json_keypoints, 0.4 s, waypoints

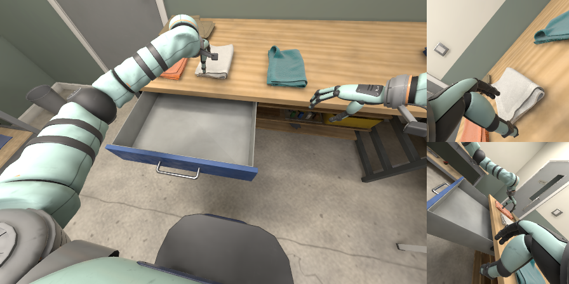R 524 -218 907, 11 22 -97, 44 86 25, 52, tips 13 7 105, 18 71 105, 3 71 105. L 735 168 892, 23 1 -97, -97 1 -23, 65, tips 13 -2 106, 18 -79 106, 3 -82 105. Base. Head 12 46. Camera 207 15 1230, 47 14 -87, 19 -98 -5
{"right": {"points": [511.1, -244.6, 1022.9, 508.6, -248.9, 897.8, 540.0, -187.0, 915.6], "thumb": [12.7, 7.1, 104.5], "index": [17.7, 71.4, 105.4], "middle": [3.1, 71.4, 105.1]}, "left": {"points": [707.5, 166.4, 1009.2, 693.7, 168.0, 882.6, 776.8, 167.4, 902.4], "thumb": [12.9, -2.2, 105.9], "index": [17.7, -78.7, 106.5], "middle": [3.5, -81.8, 105.3]}, "base": [0.0, 0.0, 0.000], "head": [0.201, 0.800]}

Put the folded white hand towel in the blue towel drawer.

{"right": {"points": [511.2, -244.5, 1022.9, 508.6, -248.9, 897.7, 540.1, -186.7, 915.6], "thumb": [12.8, 6.8, 104.5], "index": [17.7, 71.6, 105.4], "middle": [3.2, 71.5, 105.1]}, "left": {"points": [737.5, 157.5, 995.7, 720.9, 158.9, 869.4, 804.5, 158.2, 887.4], "thumb": [12.8, -1.0, 105.9], "index": [17.7, -79.1, 106.3], "middle": [3.5, -80.3, 105.4]}, "base": [-0.1, -0.1, 0.000]}
